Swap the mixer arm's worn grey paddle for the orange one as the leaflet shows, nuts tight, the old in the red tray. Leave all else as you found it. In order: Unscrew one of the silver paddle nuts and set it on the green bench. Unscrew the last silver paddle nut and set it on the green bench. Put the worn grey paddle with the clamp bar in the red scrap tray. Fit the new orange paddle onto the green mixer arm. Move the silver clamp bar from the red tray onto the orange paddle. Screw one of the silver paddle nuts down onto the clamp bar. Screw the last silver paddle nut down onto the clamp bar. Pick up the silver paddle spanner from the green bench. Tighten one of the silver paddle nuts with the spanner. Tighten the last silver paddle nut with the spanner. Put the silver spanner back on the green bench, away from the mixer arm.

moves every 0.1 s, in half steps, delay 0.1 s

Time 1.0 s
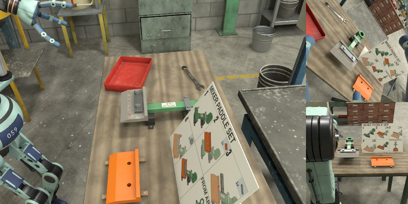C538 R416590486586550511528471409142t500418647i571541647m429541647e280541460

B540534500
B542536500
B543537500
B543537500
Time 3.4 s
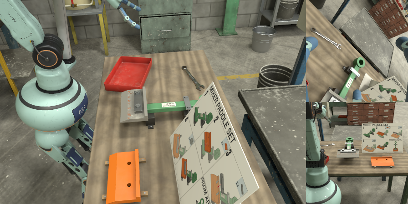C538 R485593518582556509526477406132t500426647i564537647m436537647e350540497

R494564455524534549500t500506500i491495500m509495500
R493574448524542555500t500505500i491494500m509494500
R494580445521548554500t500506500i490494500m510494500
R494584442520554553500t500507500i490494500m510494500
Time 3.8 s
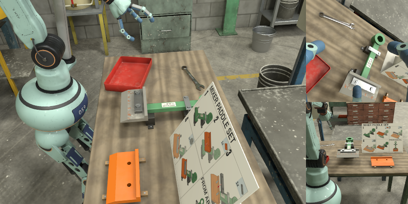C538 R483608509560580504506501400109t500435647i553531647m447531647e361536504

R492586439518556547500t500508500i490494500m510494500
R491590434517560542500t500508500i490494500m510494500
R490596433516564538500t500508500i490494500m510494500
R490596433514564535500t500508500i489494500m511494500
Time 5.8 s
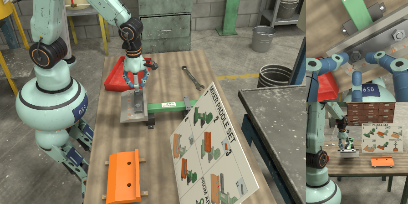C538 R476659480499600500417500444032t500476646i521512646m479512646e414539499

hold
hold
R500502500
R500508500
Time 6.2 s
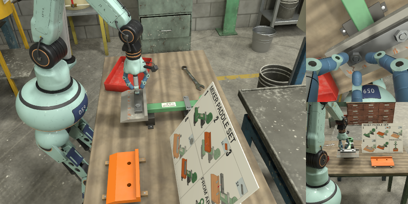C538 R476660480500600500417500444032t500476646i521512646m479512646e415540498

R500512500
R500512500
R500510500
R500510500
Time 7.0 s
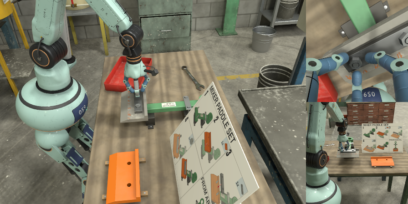C538 R476665480500600500417500444032t500476646i521512646m479512646e418541497

R500500500i500500501
R498498501
hold
hold
hold
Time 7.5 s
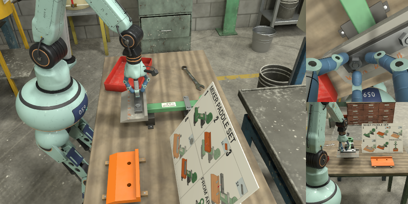C538 R476665480500600500417500444032t500476647i521511646m479512646e418541497

hold
R499500498t500505500i496498500m504498500
R499500498500500497500
Rt500505500i495498500m504498500
R500500500500500500500t500505500i496498500m504498500
R500500500t500505500i496498500m504498500
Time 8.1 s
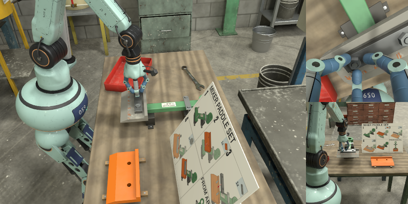C538 R476665479501600500417501444023t500481647i517509647m483510646e418541497

Rt500499500i496498500m504498500
Rt500499499i496498500m500499500
Ri496498500m499500500
Ri496497500
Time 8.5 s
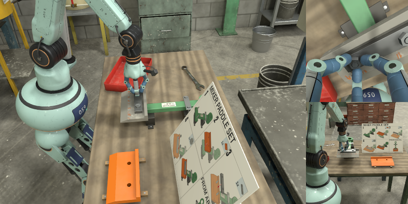C538 R476665479500600500417500444018t500481647i513507647m485509647e418541498

Ri495497500
Rt500502499i497498498m504498498
Rt500508497i492495494m510494495
R500502503500498500500t500512495i487492491m515492492
R501500504500484500500t500509496i489494493m511494494
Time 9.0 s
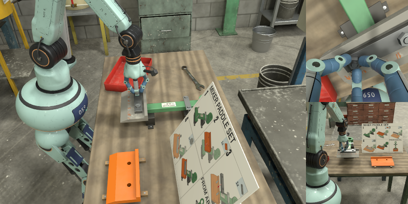C538 R476665479500600500417500444015t500481646i510506646m485508646e418541497

R501500504500466500500m510494495
R501500504500436500500t500509496i487492492m512493494
R501500504500410500500t500510496i486490491m513492493
R498500504500398500500t500511495i484489489m514491491
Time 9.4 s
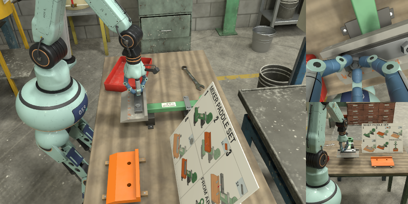C538 R476665480500600500435500424014t500483646i510507646m486508646e418541498

R497500502500394500500m514490492
R497500502500394500500i485490490
R497500502500396500500
R497500502500394500500
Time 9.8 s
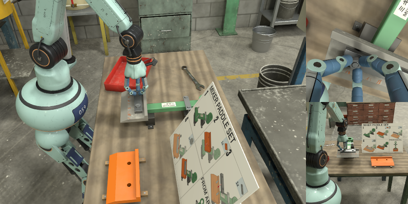C538 R476665480500600500515500401013t500483646i510506646m487508646e418541497

R496500501500394500500
R496500501500394500500
R494500499498396501500
R494500499498394501500
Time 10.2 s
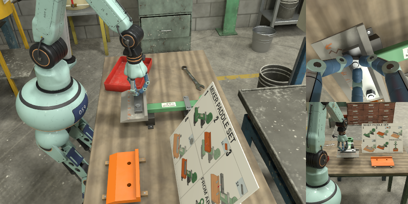C538 R477665480500600501574500433013t500483646i510506646m487508646e418541498

R494500499500394500500
R495500496500396500500
R495500496500394500500
R496500495498392501500
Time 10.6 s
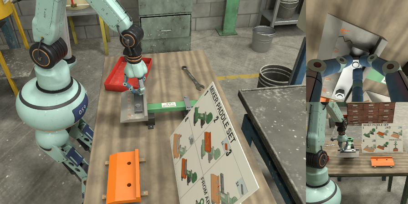C538 R476665481500600500600500504013t500483645i511506647m488509646e418541498

R496500495497394500500t500510495i483489489m512490492
R499500496499394498500
R499500496500396500500
R499500496500396500500
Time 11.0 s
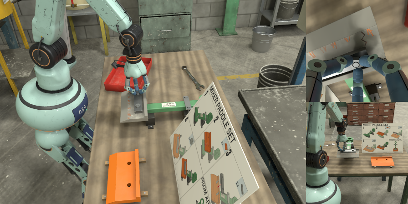C538 R476665481500600500560500580013t500484645i511507647m488509646e418541498

R501500494499396498500
R501500494499392498500
R502498496497394500500t501509496m512489492
R502500496499394498500t501509496i482488488
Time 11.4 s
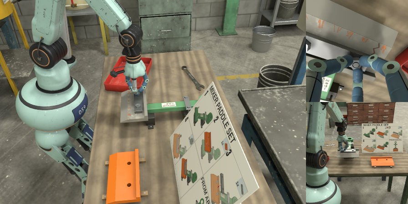C538 R475665480500600500487500599013t500484645i510507646m487509646e418541498

R503500498499396498500
R505498496499396498500
R505500496499404498500t501509495i484489489m514490492
R504500499499438498500
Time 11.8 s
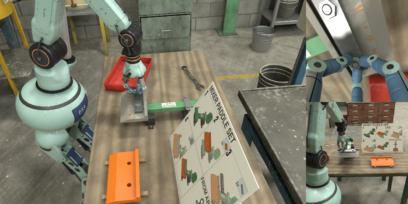C538 R475665480500600500427500569013t500484646i510507646m486508646e417540498

hold
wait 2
R500500500500500500500
hold
R503500500
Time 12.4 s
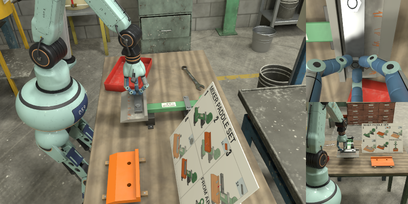C538 R475665480500600500412500547013t500483645i510506646m486508646e417540498

Rt501511496i484489489m513492493
R500500500
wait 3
R503500500500502500500t501508496i488492492m510494495
R507500500500506500500t500502499i496498498m503498499
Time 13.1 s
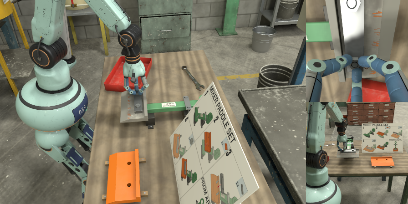C538 R475665480500600500412500547013t500482646i510505646m486508646e417540498

R507500500500518500500t500499500i501501500m499500500
R504500499500536500500t500496501i502501500m497501500
R503500500500564500500t500494500i503501499m496501499
R502500499500590500500t500497500
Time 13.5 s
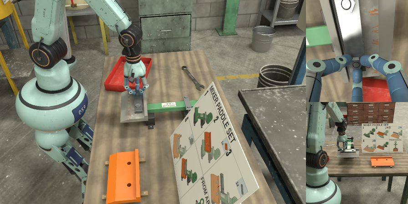C538 R476665480500600499423500564019t500480646i513508647m484509646e418540498

R500500500500602500500
R500500500500604500500t500501500m499500500
R501500502503604500500
R501500502503602500500
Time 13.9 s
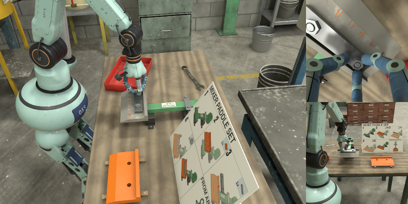C538 R476665480500600499479501598024t500478646i516508646m482510646e418540498

R500500500500604500500i499500500
R500500500500604500500
R500500500501604502500i498500500
R500500500501604502500
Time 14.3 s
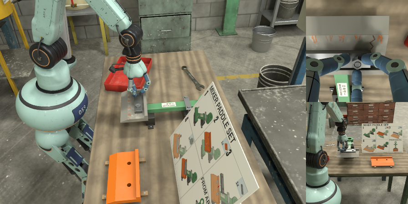C538 R476665480500600500553500585024t500479646i516508646m482510646e418540498

R500502500500606500500
R500500500500604500500
R500500500501604502500i498500499
R500500497503606500500
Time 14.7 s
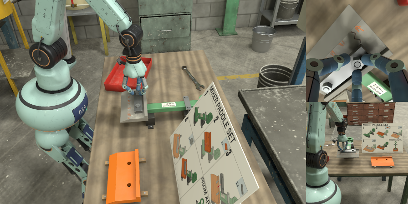C538 R476665480499600500599501514023t500479646i515508646m482510646e418541498

R500500497500606500500
R499500498500604500500
R498500501500602500500i497499499
R500500500500602500500
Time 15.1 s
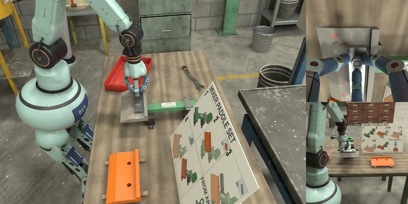C538 R476665480500600500585500447023t500479646i515509646m482510646e418541498

R500500500500604500500i497499499
R499500498503604500500
R499500498503602500500
R500500500500604500500
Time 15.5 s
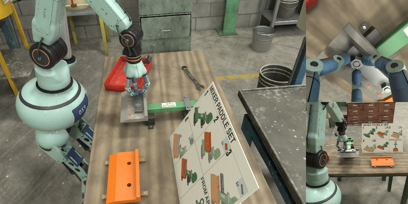C538 R476665480500600501524501403023t500479646i514509646m482510646e418541498

R498500501500604500500i498499499
R498500501500606500500
R500500500501604502500
R500500500501596502500
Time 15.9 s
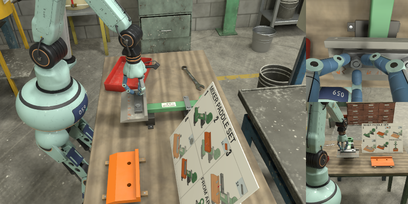C538 R476665480501600500448501414023t500479646i515508646m482510646e417540498

R500500500500562500500
hold
Ri499500499
R500500500500500500500i499500500
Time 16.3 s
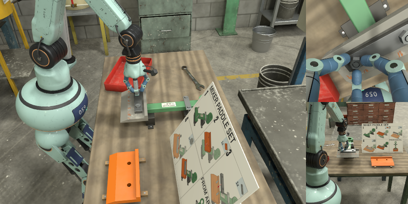C538 R476665480500600500416501446022t500479646i513508645m482510646e417540498

Rt500504501i502501501m502499501
hold
Rt500504500i502501501m503499501
Rt500506500m504498500
Rt500501500m505498500
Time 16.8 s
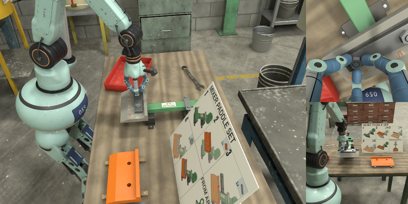C538 R476665480500600500416501446020t500482647i515509646m484509647e417540498

Rm505497500
Rt500505498i497498499m504498498
Rt500510495i491495495m509495494
R500500500500498500500i491495496
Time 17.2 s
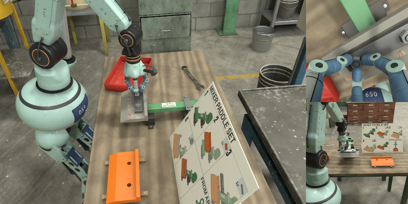C538 R476665480500600500416501446016t500483647i514508646m486508647e417540498

R500500500500484500500t500510495i492495496m510494494
R498500501500466500500t500511495i491494495m511493493
R498498501500436500500t500510496i492494496m510493494
R498498501500410500500
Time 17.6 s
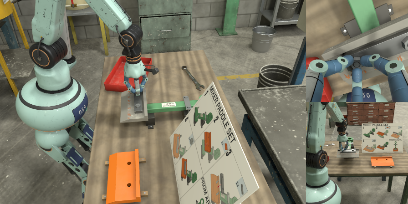C538 R476665480500600500433501425014t500485646i513508645m487508646e418541498

R498500501499400498500t500511495i490493495m511492494
R498500501499398498500t500513494i488492493m513491493
R498498501500396500500i486491492m514490492
R499498498500394500500t500513493m514490491
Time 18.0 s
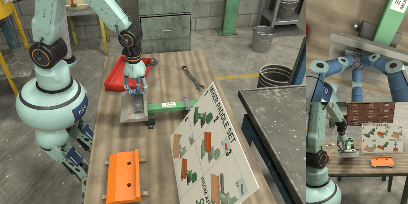C538 R476665480501600500494500400014t500485647i513508646m487508646e417540498

R499500498500396500500
R498500501498394501500i487491492
R498498501497396500500
R497498500500394500500
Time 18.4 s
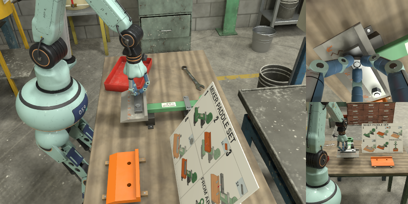C538 R476665480500600500566500425013t500485646i512508645m487508646e418541498

R499500498500396500500
R499500498500398500500
R497498500500396500500
R499498498500394500500
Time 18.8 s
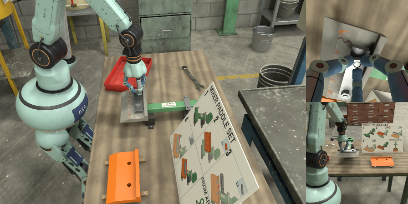C538 R476665480500600500600500493013t500486646i513508645m487508646e418541498

R500500500499394498500
R500500500499396498500
R499498498498398501500
R499498498498394501500
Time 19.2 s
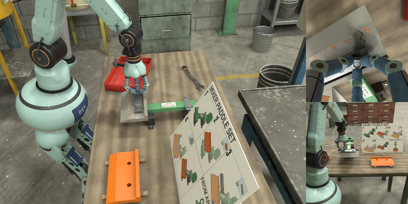C538 R476665480500600500576500565013t500486646i512508645m487508646e418541498

R500500500499394498500
R500498500499396498500
R500498500500396500500
R500500500500394500500
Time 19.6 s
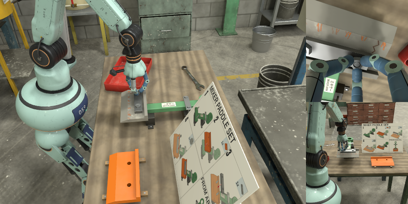C538 R476664480500600499506501600013t500485646i512508645m487508646e417540498

R499500498499396498500
R500498500499396498500
R500498500500396500500t500512494i488490492m515489491
R500500500500404500500
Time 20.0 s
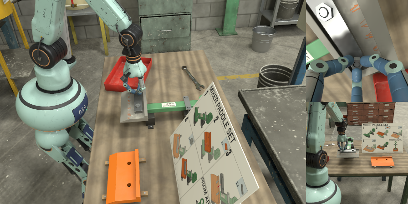C538 R476664480500600500434500575013t500485646i512508645m487508646e417540498

R500500500499438498500
hold
Rt500511496i490491494m512491493
Rt500509496i493493495m510493494
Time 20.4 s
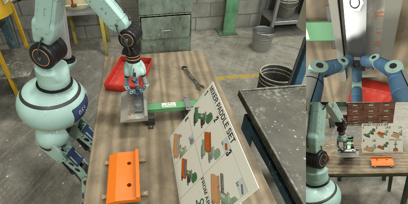C538 R476664480501600500411501546014t500485647i512507645m487507646e417540498

Rt500507497i494495497m507494496
R500500500500502500500t500503499i498498499m503498499
R500500500500508500500t500499500i501501500m499500500
R500500500500520500500t500497500i502502500m498501500
R500500500501536502500t500495499i504502499m496502499
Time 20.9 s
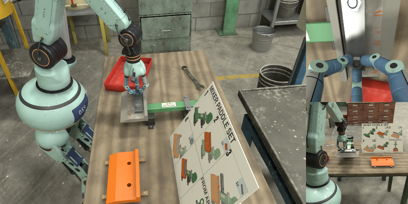C538 R476664480501600500414501551017t500483647i514508646m486508647e417540498

R500500500501564502500t500494499i506503500m495503499
R500500500500590500500t500496500i504502501m496503500
R500500500500600500500
R500500500501604502500
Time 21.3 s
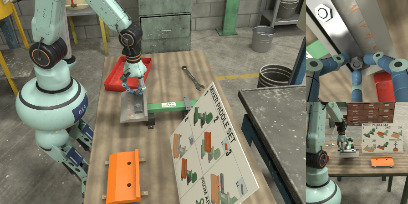C538 R476664480500600499451501587028t500477646i519511646m481511646e417540498

R500500500501604502500
R500500500500606500500
R500500500500606500500
R500500500501602502500
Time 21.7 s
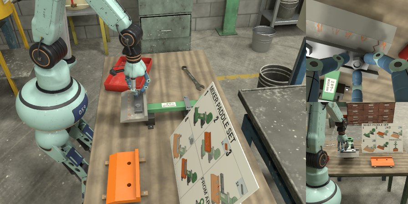C538 R476664480500600499526501596029t500477647i519511646m481511646e417540498

R500500500501604502500
R500500500500606500500
R500500500500606500500
R500500500502602499500
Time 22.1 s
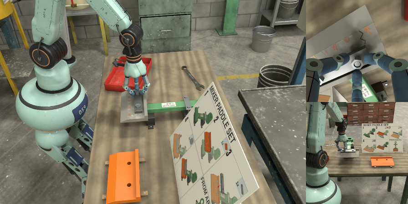C538 R476664480499600500591501541029t500477647i519511646m481511646e418540498

R500500500502604499500
R500500500501604502500
R500500500501604502500
R500500500500604500500
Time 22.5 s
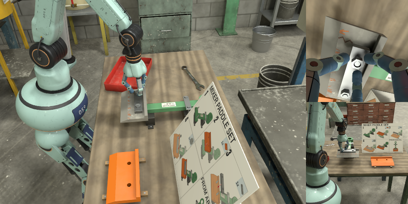C538 R476664480499600500597501474029t500477647i519511646m481511646e418540498

R500500500500602500500
R500500500501604502500
R500500500501606502500
R500500500500604500500
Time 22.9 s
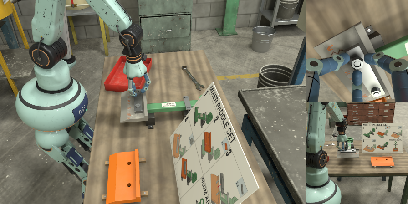C538 R476664480499600501551501414029t500477647i519511646m481511646e418541498

R500500500500604500500
R498500501500604500500
R500500500500606500500
R500500500500606500500
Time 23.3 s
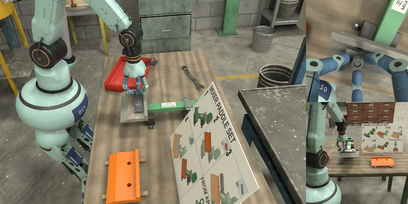C538 R476664480500600500475500403029t500477647i519511646m481511646e417540498

R500500500500602500500
R500500500500596500500
R500500500500560500500
R500500500500522500500
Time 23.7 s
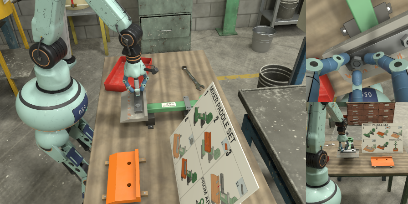C538 R476664480500600500418500443029t500477647i519511646m481511646e417540498

hold
hold
Rt500505500i497498501m503498501
hold
Rt500505500i496498500m504497500
